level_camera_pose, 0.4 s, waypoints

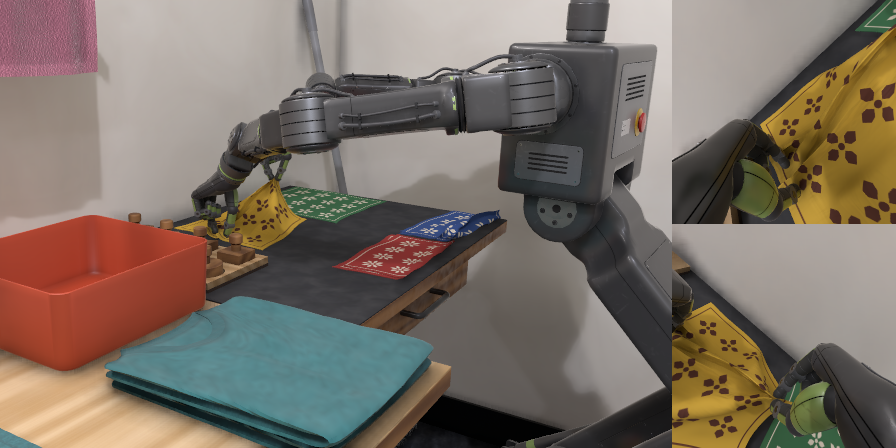R -132 341 1609, -1 100 -1, -91 0 41, 0, tips 16 38 123, 19 53 125, 7 45 63, -10 43 56, -22 42 51. L -232 425 1445, 2 100 -1, 79 -3 -61, 11, tips 15 -29 124, 16 -64 125, 6 -44 67, -10 -41 61, -21 -40 55. Base. Camera 1201, 1 27 96, 100 -2 0
R467585652499600499409500541000t500500500i500500500m500500500r500500500l500500500 L442606611502600499579497439011t500500500i500500500m500500500r500500500l500500500 B500500500

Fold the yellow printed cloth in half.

Rt500513495i501486494m500500501 L443602612502600499579498439025t500510501i499489501m500500507r500501505l500501505
